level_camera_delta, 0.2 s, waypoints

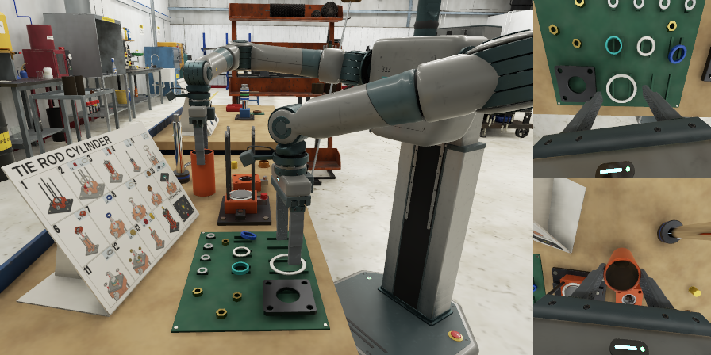R -201 307 1075, 1 100 1, -3 -1 100, 73. L 49 378 649, 0 100 0, -20 0 98, 90. Base. Camera 430, 0 33 94, 100 -1 0

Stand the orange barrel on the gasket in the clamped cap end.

R500440500499500501490 L501499500500500500500 B500500500
